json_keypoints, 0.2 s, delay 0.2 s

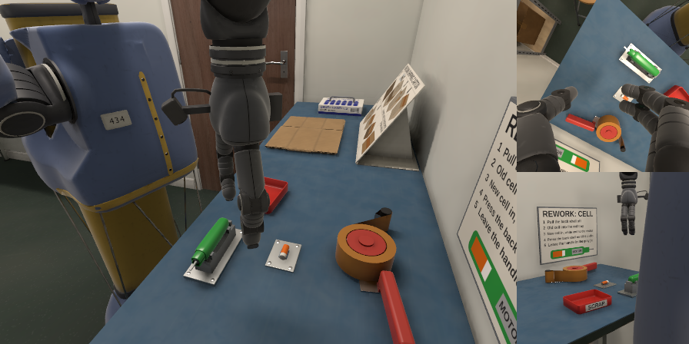R 674 -104 217, -2 -4 -100, -82 58 -1, 72, tips 0 -56 177, 15 39 169, -15 39 169. Camera 907 -317 444, -60 64 -48, 74 67 -5
{"arm": {"points": [675.8, -99.6, 336.7, 711.1, -131.0, 217.2, 635.9, -77.6, 216.5], "thumb": [0.0, -55.6, 176.7], "index": [15.2, 39.2, 168.9], "middle": [-15.2, 39.2, 168.9]}}

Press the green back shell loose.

{"arm": {"points": [631.2, -113.6, 327.9, 660.6, -130.3, 208.2, 598.2, -112.0, 208.1], "thumb": [0.0, -36.5, 159.6], "index": [15.2, 29.0, 160.1], "middle": [-15.2, 29.0, 160.1]}}
